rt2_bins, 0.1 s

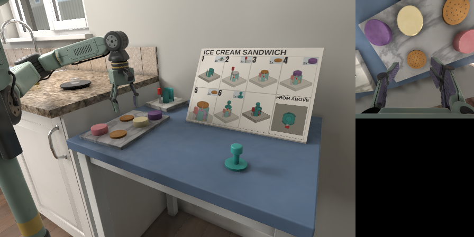R 573 -214 70, 0 0 -100, -71 71 0, 74. Base. Camera -221 -557 338, 92 16 -37, 15 -99 -5

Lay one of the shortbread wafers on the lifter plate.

0 127 129 123 128 128 128 98 128 128 128
